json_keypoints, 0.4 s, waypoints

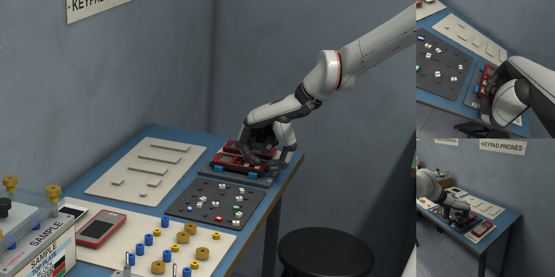R 554 -86 31, 1 0 -100, 100 -3 1, 2, tips 25 49 155, 26 83 155, 9 62 105, -14 58 94, -31 56 85. Base. Camera 42 1292 705, 40 -83 -38, -89 -45 5
{"arm": {"points": [552.3, -86.5, 151.3, 543.1, -85.6, 31.2, 564.6, -86.3, 31.5], "thumb": [24.6, 49.5, 154.7], "index": [25.9, 82.6, 155.0], "middle": [9.2, 62.1, 104.8], "ring": [-14.2, 57.5, 93.8], "little": [-30.6, 55.7, 84.8]}, "base": [0.0, 0.0, 0.000]}

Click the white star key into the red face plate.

{"arm": {"points": [551.3, -85.7, 157.7, 541.2, -84.8, 37.6, 563.3, -85.5, 37.8], "thumb": [24.7, 49.5, 154.7], "index": [25.2, 84.1, 156.9], "middle": [9.1, 62.2, 104.8], "ring": [-14.2, 57.5, 93.9], "little": [-30.4, 55.8, 84.8]}, "base": [0.0, -0.1, 0.000]}
